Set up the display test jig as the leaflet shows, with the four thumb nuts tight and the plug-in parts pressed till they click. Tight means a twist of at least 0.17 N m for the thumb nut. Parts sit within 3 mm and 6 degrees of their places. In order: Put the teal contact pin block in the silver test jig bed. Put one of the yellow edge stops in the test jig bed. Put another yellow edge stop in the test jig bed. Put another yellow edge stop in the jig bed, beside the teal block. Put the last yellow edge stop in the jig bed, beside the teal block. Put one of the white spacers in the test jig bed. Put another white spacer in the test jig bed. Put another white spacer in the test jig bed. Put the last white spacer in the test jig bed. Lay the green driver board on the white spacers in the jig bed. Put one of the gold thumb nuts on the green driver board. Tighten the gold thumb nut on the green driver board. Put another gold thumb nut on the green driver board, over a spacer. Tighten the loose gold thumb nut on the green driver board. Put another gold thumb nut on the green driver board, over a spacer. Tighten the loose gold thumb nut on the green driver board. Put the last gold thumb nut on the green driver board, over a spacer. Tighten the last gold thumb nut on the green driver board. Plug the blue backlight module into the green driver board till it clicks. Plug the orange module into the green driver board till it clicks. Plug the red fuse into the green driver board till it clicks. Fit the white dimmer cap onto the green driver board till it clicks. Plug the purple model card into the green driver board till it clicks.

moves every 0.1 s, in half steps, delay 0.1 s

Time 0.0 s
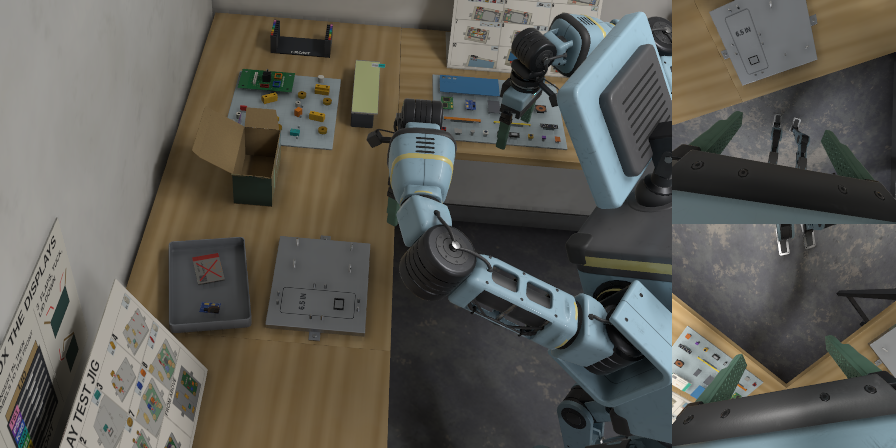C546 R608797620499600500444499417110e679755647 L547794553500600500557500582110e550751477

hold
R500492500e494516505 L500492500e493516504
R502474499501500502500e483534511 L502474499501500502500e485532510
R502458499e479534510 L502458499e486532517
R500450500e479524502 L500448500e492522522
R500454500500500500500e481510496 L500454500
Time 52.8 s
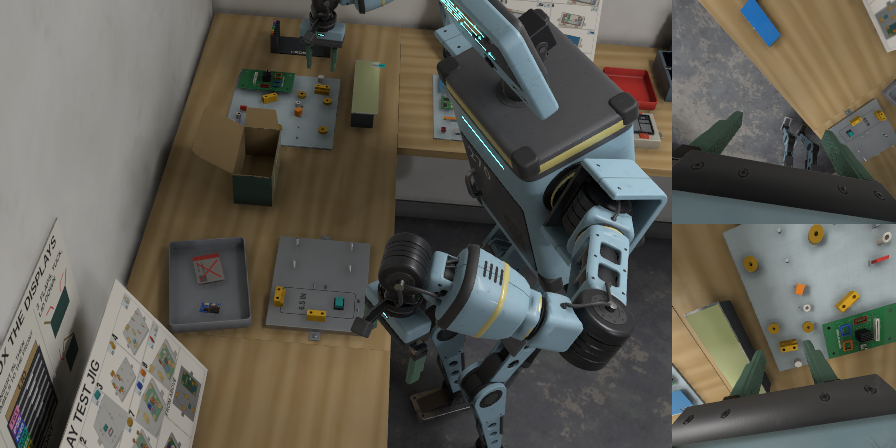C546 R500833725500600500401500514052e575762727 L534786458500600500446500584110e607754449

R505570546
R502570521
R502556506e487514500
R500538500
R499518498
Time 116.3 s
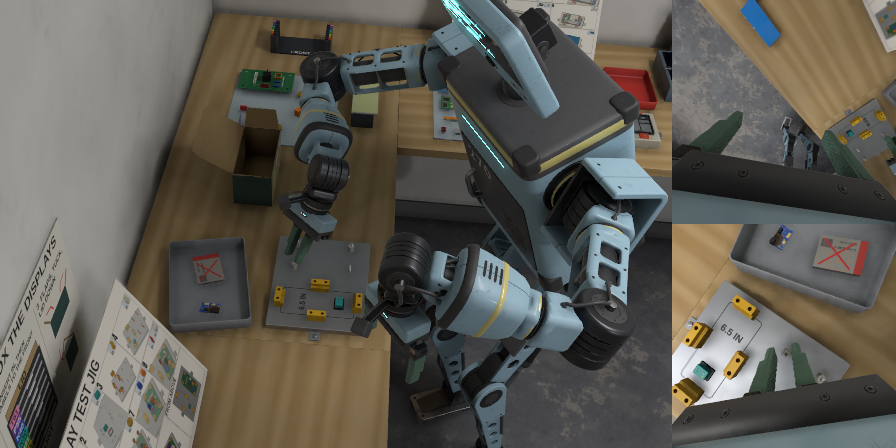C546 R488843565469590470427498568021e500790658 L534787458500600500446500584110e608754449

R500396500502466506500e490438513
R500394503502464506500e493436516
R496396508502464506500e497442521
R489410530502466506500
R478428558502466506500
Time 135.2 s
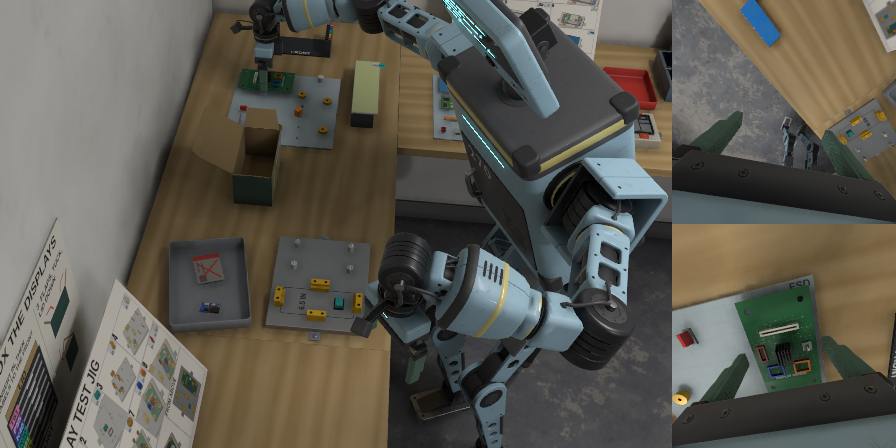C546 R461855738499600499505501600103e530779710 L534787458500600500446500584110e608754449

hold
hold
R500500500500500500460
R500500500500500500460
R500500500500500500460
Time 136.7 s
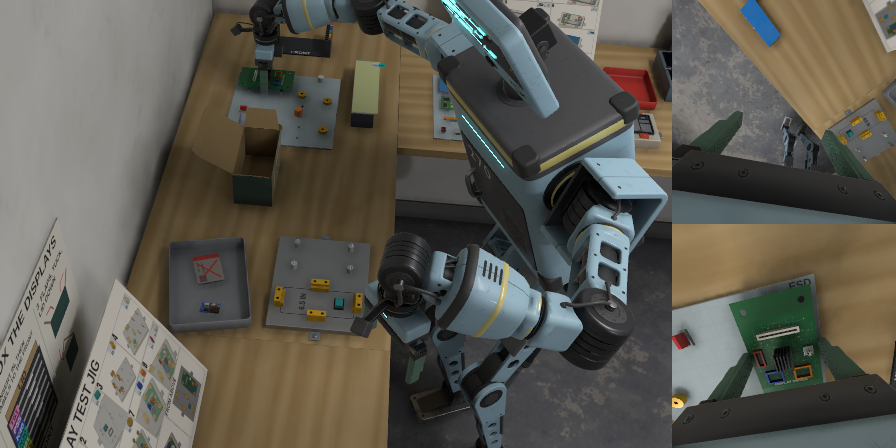C546 R461851738499600499505501600089e531777711 L534787458500600500446500584110e608754449

R499408498
R500396500
R499394498
R500392497
R502396490
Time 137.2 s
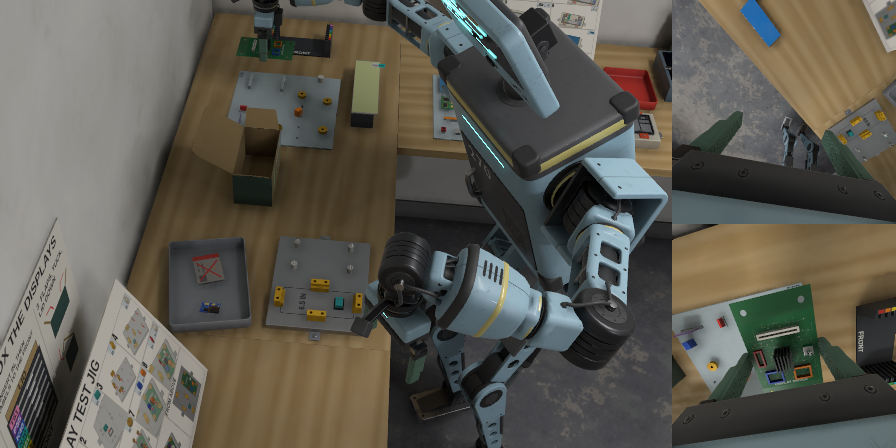C546 R461824738499600499505501600089e535771714 L534787458500600500446500584110e608754449

R509408467
R515424440
R520452418
R525480403500500500500
R527496396
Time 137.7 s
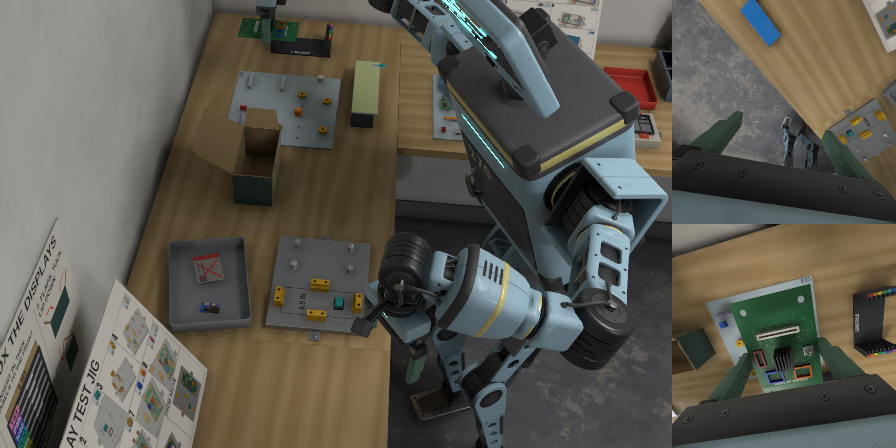C546 R466807721499600500505500600089e542768718 L534787458500600500446500584110e608754449

R528502393
R528502393
R528502393
R528504393
R526504392
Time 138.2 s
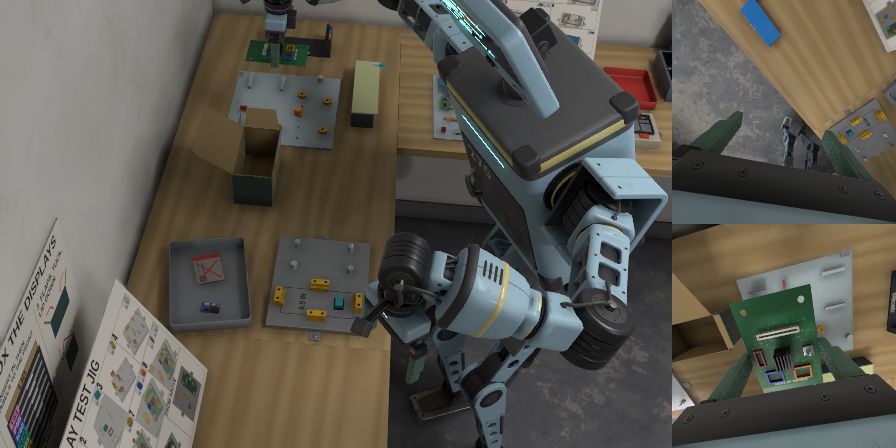C546 R473807693498600500505500600089e545768719 L534787458500600500446500584110e608754449

R526502392
R529502392499498498500
R528502393
R527502396
R529502395e455500475
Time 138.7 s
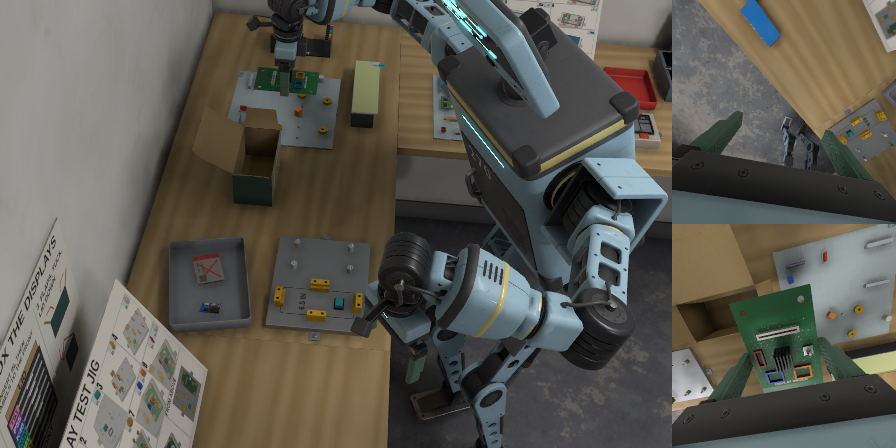C546 R481808665499600500505500600089e537769715 L534787458500600500446500584110e608754449

R528500393e450494469
R526498394
R527502396
R527500396
R527500396
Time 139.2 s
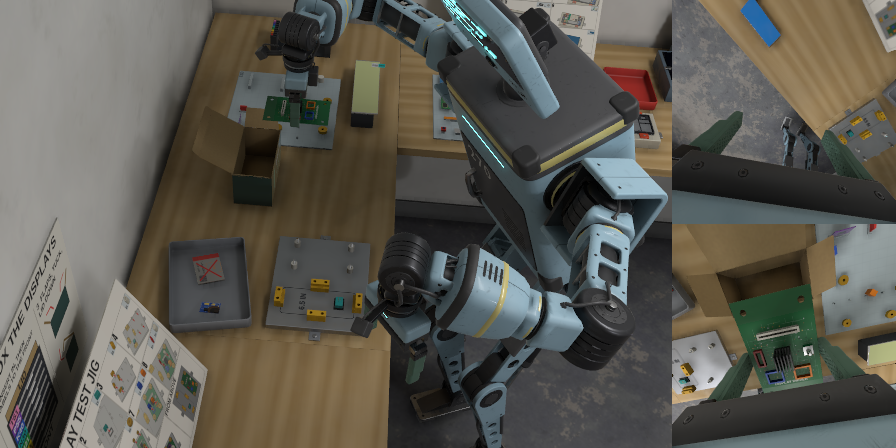C546 R488808637499600500505500600089e522768704 L534786458500600500446500584110e608754449

R527500396
R527500396
R529500395
R527500396e448494416
R527500396e453492414
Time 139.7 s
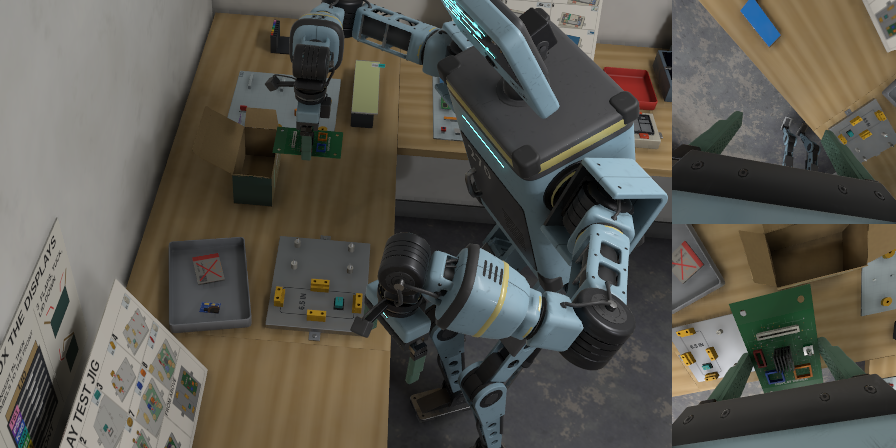C546 R496808609499600500505500600089e506768683 L534787458500600500446500584110e608754449

R527498396e458494404
R527502396e464494402
R527506399e471498401
R527522404
R524544414
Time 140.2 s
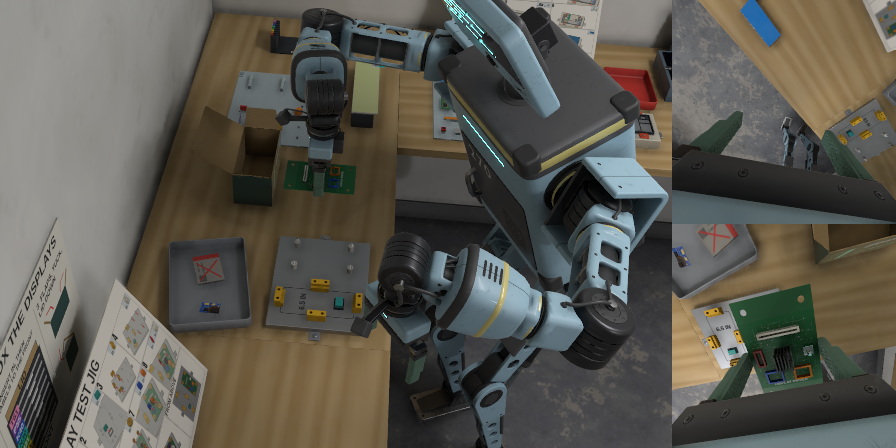C546 R503810582499600500505500600089e498768657 L534786458500600500446500584110e608754449

R516574442
R508594469
R502604490
R500604500
R500596500
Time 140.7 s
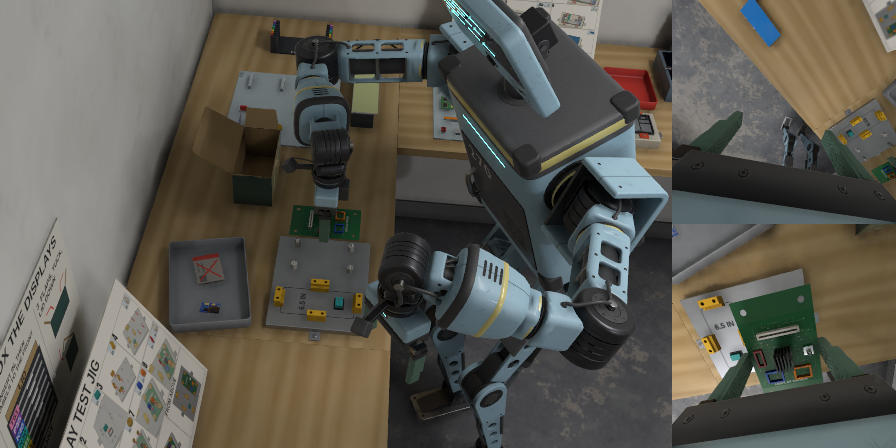C546 R505834573500600500505500600089e498781649 L534787458500600500446500584110e608754449

R500584500
R500564500e504524499
R501546502
R500522500
hold
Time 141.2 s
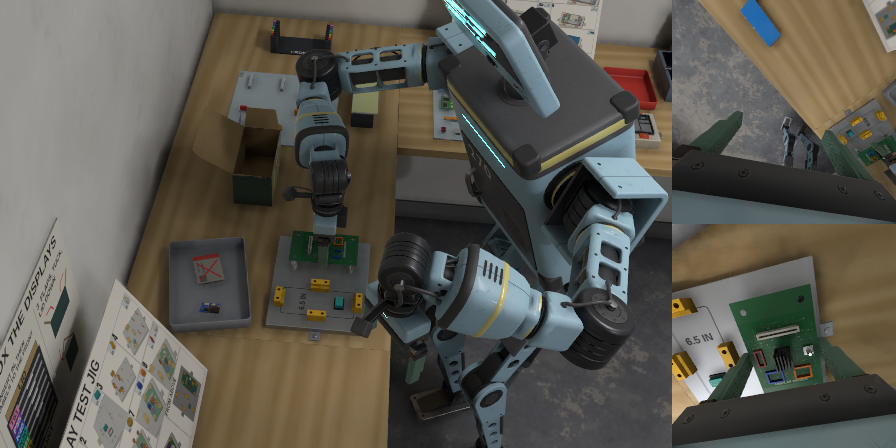C546 R505850573499600500505500600089e499788649 L534787458500600500446500584110e608754449

hold
hold
R500502500
R498506501
R498508501
R500508500
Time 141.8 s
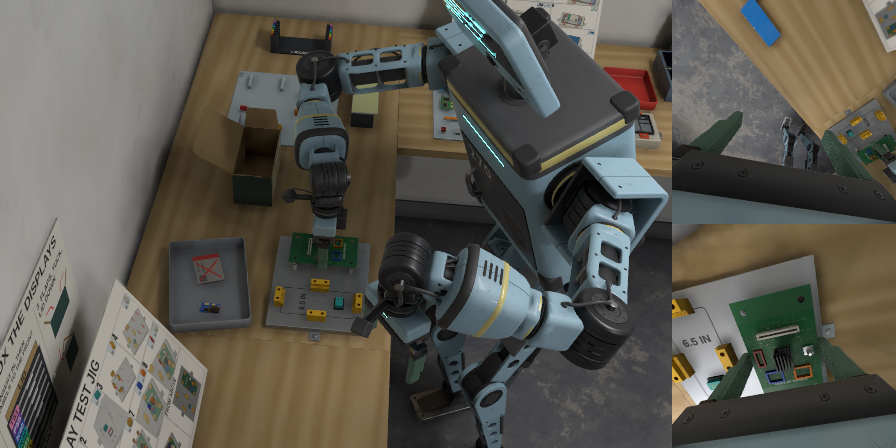C546 R505851573499600500505500600089e499788649 L534787458500600500446500584110e608754449

R500510500
R500510500
R500510500
R500510500
R500510500
